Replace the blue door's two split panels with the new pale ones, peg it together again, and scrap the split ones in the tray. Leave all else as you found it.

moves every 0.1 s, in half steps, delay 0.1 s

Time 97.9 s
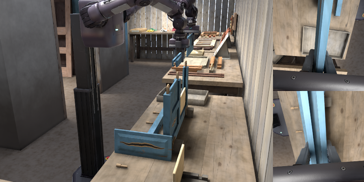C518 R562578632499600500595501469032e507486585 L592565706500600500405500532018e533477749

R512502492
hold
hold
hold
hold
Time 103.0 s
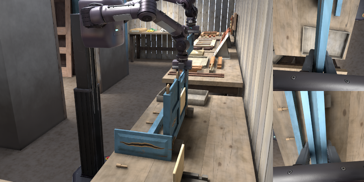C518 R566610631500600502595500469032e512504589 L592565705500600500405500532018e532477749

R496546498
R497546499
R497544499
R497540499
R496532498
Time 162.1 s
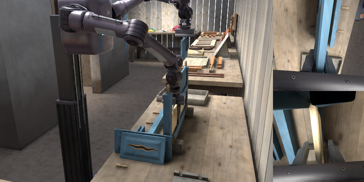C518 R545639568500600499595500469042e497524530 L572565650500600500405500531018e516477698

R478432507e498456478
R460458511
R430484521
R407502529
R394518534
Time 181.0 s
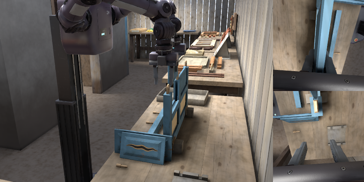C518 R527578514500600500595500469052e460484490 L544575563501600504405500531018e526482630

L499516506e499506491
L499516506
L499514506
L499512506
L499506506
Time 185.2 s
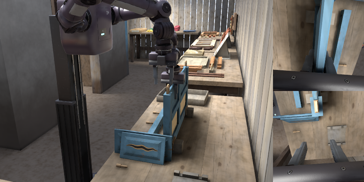C518 R527578515500600500595500469052e460484490 L544611564501600501405501531018e529502626

hold
hold
hold
L498496504500500500500
hold
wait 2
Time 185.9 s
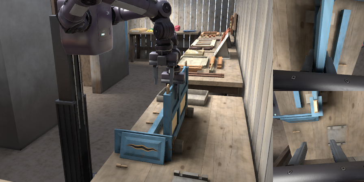C518 R527578514500600500595500469052e460484490 L544611564500600501405500531018e529502626

R498498504
L497498502500500500524
hold
hold
hold
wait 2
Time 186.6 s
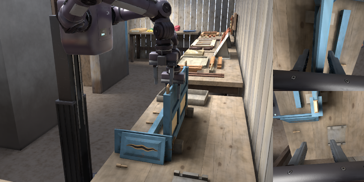C518 R527578515500600500595500469052e460484490 L543611563500600501405500531042e529502626

L499494503
L498486504
L498466504
L498440504
L498418504497500499500
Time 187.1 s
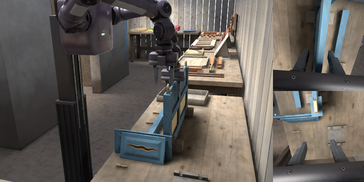C518 R527578514500600500595500469052e460484490 L544607564500600502405500531042e529500627

L496408505
L489420509498500501510e494452516
L477444519
L456468540
L435486558
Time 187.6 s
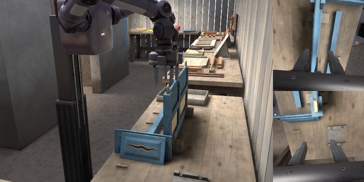C518 R527578515500600500595500469052e460484490 L541587565500600500405500531042e529487634

L426500573
L427506582e510496560
R492498505 L444516588e509500563
R481498507 L474530593e510512567
R461500513 L501544599e509520577
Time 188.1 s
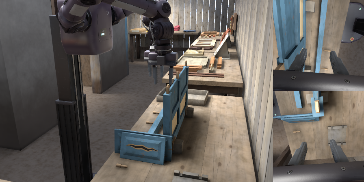C518 R526578515500600500595500469052e460484490 L524587585501600500405501531052e532485651

R437502524 L521552603e505524582
R421506532 L529556605e499526581
R412514540 L531556604e494530584
R422528545 L532554603e490556596
R444546550 L532554603e481580612
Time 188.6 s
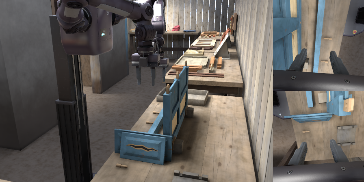C518 R507580522501600500595499469052e449486484 L530603615500600500405500531052e532491675

R471564554 L534558606e468580606
R494582558 L535558608e458564591
R510592560 L535556603e453552582
R517596560e585564529 L534554602e456540568
R517598560500500500500 L531554601
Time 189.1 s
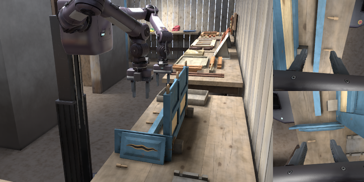C518 R503599536500600500595500469052e461493487 L539617641500600500405500531052e522510703

R516600559 L529554602
R519598559 L531554601e465524531
R520600558 L531556601
R520602554e545586552 L529560593
R515602545e529590550 L525566581e499526498
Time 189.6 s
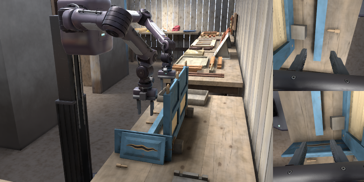C518 R509630554500600500595500469052e481513500 L549635672500600500405500531052e511516714

R508598531 L518572558e509532487
R504590517 L509574532
R502570506 L503562512
R500544500 L498542501
R498522497 L497522499
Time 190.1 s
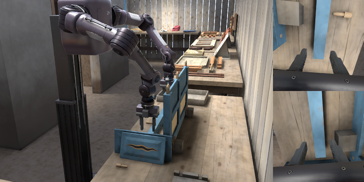C518 R511653561500600500595500469052e486533511 L553653684500600500405500532052e514524711

R497508499 L497506499
R497500499
hold
hold
hold
L498498497
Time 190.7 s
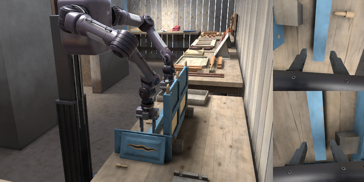C518 R511656561500600500595500469052e486535512 L553656684500600500405500531052e514526710

R498500497 L497498495
R497500495 L497498495
R498498497
hold
hold
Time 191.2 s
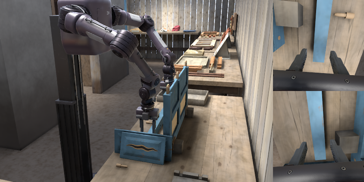C518 R511656561500600500595500469052e486535512 L553656683500600500405500531052e515526709

hold
R497508499 L497506499
R497520499 L496518498
R497534499e489534509 L496532498
R499544498 L497542499
R497550499 L496548500
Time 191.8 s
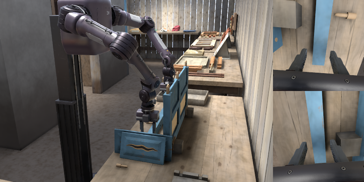C518 R512659561500600500595500469052e485538513 L552659683500600500405500531052e516529707

R498548501 L496546500
R498536501 L496534500
R498522501 L496522500
R497510499
L497500499
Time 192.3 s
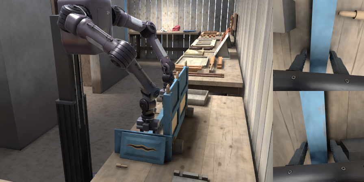C518 R512671561500600500595500469052e484546518 L552671683500600500405500531052e518536702

hold
R499498498500500500460 L499498498500500500460
R499498498500500500460 L499498498500500500460
R499500498500500500460 L497498499500500500460
R497500499
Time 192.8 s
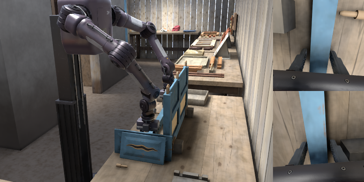C518 R512672561500600500595500469052e484546518 L552672683500600500405500531052e518537701

R497498499500500500460 L497498499500500500460
R497498499
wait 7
R496498500
hold
hold
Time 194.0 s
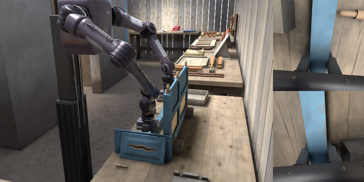C518 R511672561500600500595500469032e484546518 L552672683500600500405500531032e518537701

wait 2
R498496501 L497496499
R498484501 L497486499
R500468500 L499468498
R499446498 L498444497
R496424498e507454470 L497422495
R497408495e506442465 L497406492
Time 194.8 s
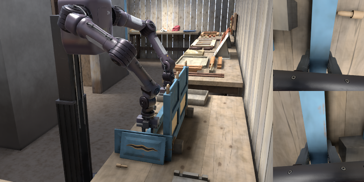C518 R512665561500600500595500469032e484543515 L552665683500600500405500531032e516532705

R497398492e500440462 L496400490500500500500
R497392488e494438461 L496394486
R498388485e489436460 L496388483
R498386485e486436464 L496386483
R496384486e485436469 L495386482
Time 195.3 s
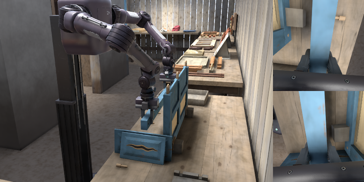C518 R511641559500600499595500469032e483526504 L552641681500600500405500531032e508518717

R496386486e483436473 L495388482
R498386485e481434474 L495386482
R498386485e478436476 L495386482e493492507
R496390486e477432482 L496392483e488490508
R500414488e484434494 L500416486e500486500
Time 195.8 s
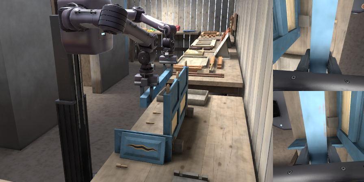C518 R511611555500600499595500469032e477509496 L551610677500600501405500531032e500512723

R502442492e488444500 L504442488e511488495
R505456492e492454503 L505456490e509490492
R507456493e492460503 L505458490e512484492
R507452493e491468501 L509454487e512470490
R524440489e491456508 L525438484e527450478
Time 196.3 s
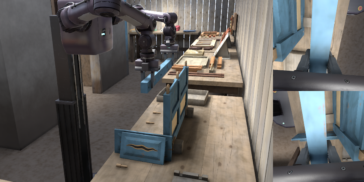C518 R512591552500600499595500469032e474494495 L553591674500600500405500531032e500508723

R544428484502500499500e495442518 L544426479e537434465
R558440480e504458521 L559438477e548438455
R564464478e514482522 L565464475e552454451
R566488477e525496524 L567488474e553468445
R566500477e528504525 L565500475e550478444
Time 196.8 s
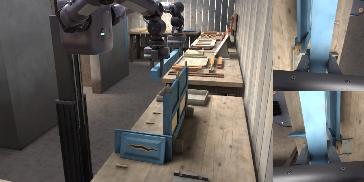C518 R522577548500600500595500468032e473484499 L563577670500600500405500532032e509495715

R549502483e526506522 L549504481e541486453
R530502491e520508516 L529502486
R511498495e511504510 L510498494
L500496496
hold
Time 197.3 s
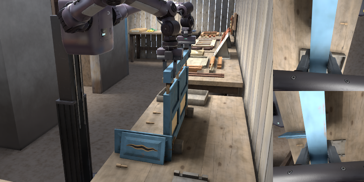C518 R537578543499600500595501469032e478484503 L577578665499600500405500532032e517492706

hold
R500506500 L499508498
R501516502 L499516498
R499520503 L497520499
R497522502 L497520499
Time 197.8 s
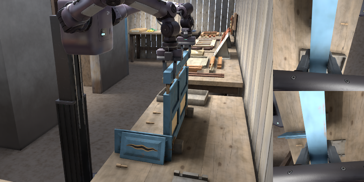C518 R537579543500600500595500469032e478485503 L577579665500600499405500532032e517493706

R497522502 L494522499
R497522499 L494522499
R497522499 L496522498
R497522499 L499522498
R498522501 L497522499
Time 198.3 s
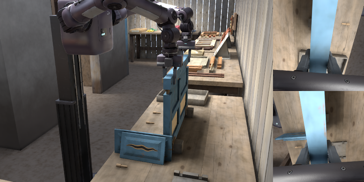C518 R537586543500600500595500469032e480489503 L577586665500600500405500531032e518495705

R497522499 L497522499
R496518500 L496520498
R496514500 L497514499
R497508499 L497508499
hold
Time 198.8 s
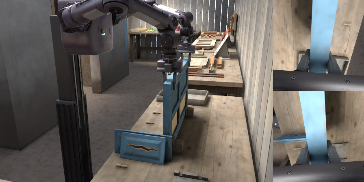C518 R537592543500600500595500468032e481492503 L577592665500600500405500532032e519497705

hold
R499498498 L499498498500500500500
hold
hold
hold
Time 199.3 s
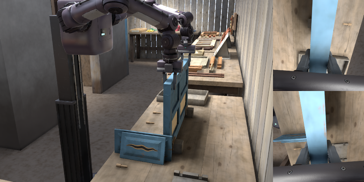C518 R537592543500600500595500469032e481492503 L577592665500600500405500531032e519497705

L497496499
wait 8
R497498499500500500520 L497498499500500500520
hold
hold
hold
hold
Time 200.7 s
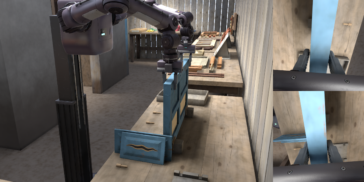C518 R537592543500600500595500469044e481492503 L578592665500600500405500531048e519497705

hold
R496496498 L494494499
R494488499 L494484499
R496470500 L496468498
R494444499 L494444499
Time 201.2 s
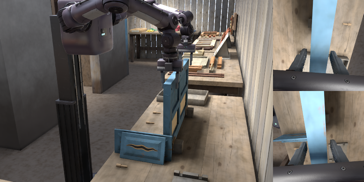C518 R537590543500600500595500469052e481492503 L577590665500600500405500531052e519497705

R488432496 L486430500
R472442489 L467444500
R451464479 L443468503
R425488467e446492456 L414492507
R405504459500502500500e430500445 L397510509502494499488
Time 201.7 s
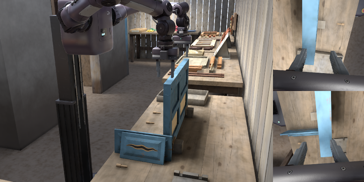C518 R532577541500600500595500469052e474485499 L571577666500600500405500531052e513495710

R396512455500504500500e420512442 L398526508500484500500
R396520455500510500488e419522447 L412540506500472500500e459528533
R409532458500520500500e427530456 L434556504500456500500
R427546464501534502500e440536465 L452568502500444500500
R440560469501548502500e456540476 L461576501499438503500
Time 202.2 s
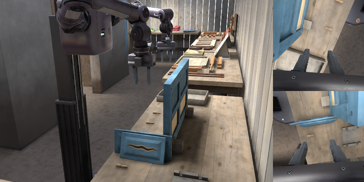C518 R503583529501600500590499457043e452489484 L545588668501600500400501505040e500503722

R452570473500558500500e467540481 L465576501498434501500e495526503
R455574474500564500500 L466576503500432500500e500528504
R454574477500566500500 L463576505500432500500e501522502
R456574479500566500500e467552485 L463576502499432498500e504518500
R457574477500564500500e463562486 L465576501501432497500e507518496
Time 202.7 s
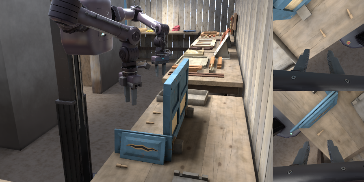C518 R491603522500600500552500415040e440501478 L536610669500600500417500444040e498510724

R458576475500564500500e462552493 L465576501500434500500e512518492
R458576475500564500500e466540495 L468580502500438500500e517520489
R459576476500564500500e468536499 L473586503500448500500e525524484
R463578479500560500500 L479596501499460498500
R469586482499550498500 L487606501499474498500
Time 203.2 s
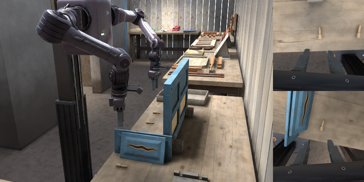C518 R479624515500600500493500400040e430514476 L528633669500600501460501408040e502516722

R475596487499536498500 L494608502500488500500e542548461
R486604492502522499500e529546508 L497602502500496500500
R493606497502510499500 L498586501
R496598500 L500556500
R498580501 L497530499
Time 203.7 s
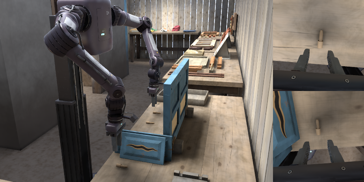C518 R475652512500600500468500405040e435525478 L527660669500600501469501405040e512529711

R498554501
R498528501
R498510501 L498498501
hold
hold
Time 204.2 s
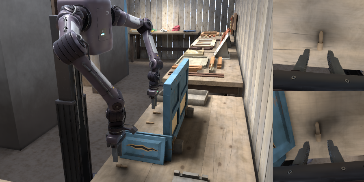C518 R475663512500600500469500405040e441533481 L527663669500600501468501405040e513531710

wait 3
L499500503
R500500500
hold
hold
R498498501
R498502501 L499502498
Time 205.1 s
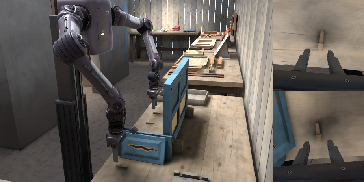C518 R475663512500600500469500405040e441533481 L527663670500600501468501405040e513531710

R498512501 L499512498
R497524502 L498522497
R498534501498502501500 L498534497
R498538501e527524516 L497540495497500499500
R497532499 L497532495
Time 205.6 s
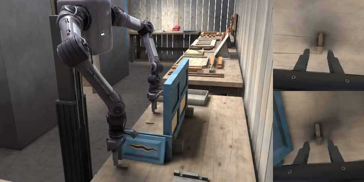C518 R475668513500600500468500405040e444536483 L527668669500600501468501405040e514534707

R497522499 L498520497
L497508499500500500500
L498500501
hold
R498500501500500500460 L498498501500500500460
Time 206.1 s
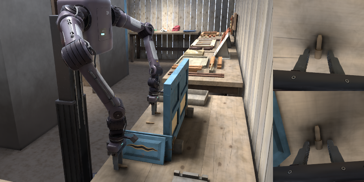C518 R475673513500600500468500405040e446539485 L527673668500600500468500405040e515538704

hold
L500500500
hold
hold
hold
hold
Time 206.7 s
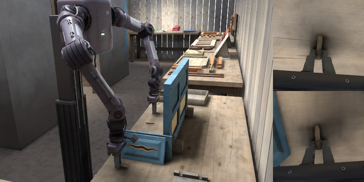C518 R475673513500600500468500405015e446539485 L527673668500600500468500405015e515538704

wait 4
R499496498 L498496501
R499486498 L498486501
R498474501 L498472501
R499452503 L498448501
R502432503 L501428502e491456530
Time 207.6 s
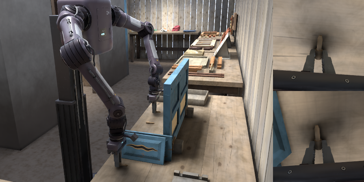C518 R475671513500600500468500405015e445538483 L527670668500600500468500405015e514536706

R509420511 L510414505e485446536
R520416520 L520406509e475448539
R534410531e507466493 L534396512e470448538
R545406540e522468498 L540390515
R548404545e532472501 L544388517
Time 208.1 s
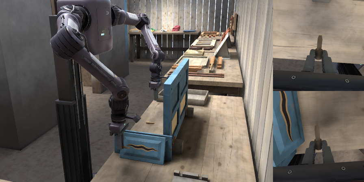C518 R480649517500600500468500405015e440527479 L531646670501600499468500405015e508522717

R548404545e535474504 L544388517
R547404544e542472506 L543388515
R547404544 L543388515
R547404544 L543386515
R547404544 L542390514
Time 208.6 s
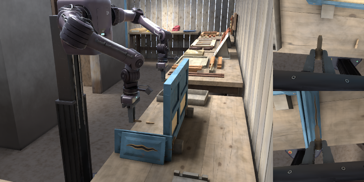C518 R492625528500600500468500405015e450519480 L543619674501600499468500405015e499514724

R547404544e559454522 L543406508
R547408541e560430528 L543426504e516492492
R545424530e550422530 L543448496e536486482
R542442518e536430527 L543466489
R543460504e525454520 L536480486
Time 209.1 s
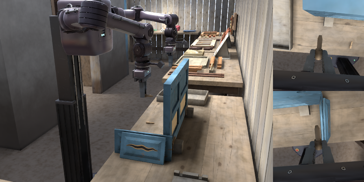C518 R507597540500600499468499405015e464504486 L556593676500600499469500405015e501510722

R541474493 L524488489
R533482488 L512492492
R523490492
R511494495
hold
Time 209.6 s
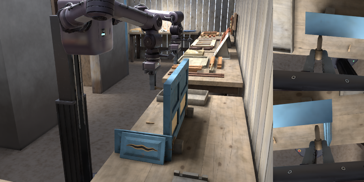C518 R518590540500600500468500405015e468497490 L563590674500600500468500405015e506509719

hold
hold
hold
L497498499
R496502498
R495502496
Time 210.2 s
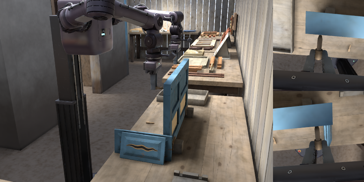C518 R518590539500600500468500405015e468497491 L563590674500600500468500405015e506509719

L496498498
hold
L496498498
hold
R499498498 L499498498
R503498498500498500500 L503498498
